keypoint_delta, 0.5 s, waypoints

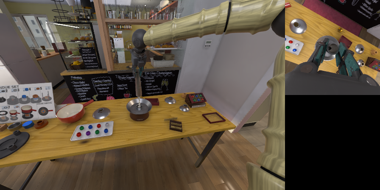R -35 225 646, -11 89 43, 94 -4 33, 32. Base. Camera 1444, 0 53 85, 100 0 0

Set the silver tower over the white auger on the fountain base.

R510582504522498508462502486 B500500500
